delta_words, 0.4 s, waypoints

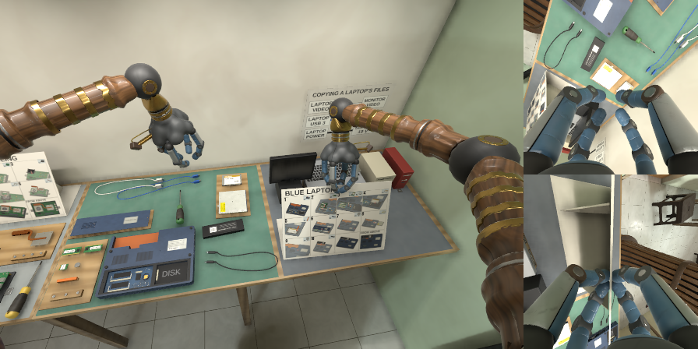R 285 699 574, 6 87 -49, -63 -35 -70, 7, tips 0 -14 176, 13 1 176, 1 13 176, -13 -1 176. L -252 558 601, 13 98 12, -99 13 1, 31, tips 0 25 179, 25 0 179, 0 -25 179, -25 0 179. Base. Camera 952, 0 74 68, 100 0 0

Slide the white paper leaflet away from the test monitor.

R up 2 near 4 tipaway 0 close 7t500502499i497498498m499496498r505501498 L right 0 tipright 1i500500500m500500500r500500500 B500500500
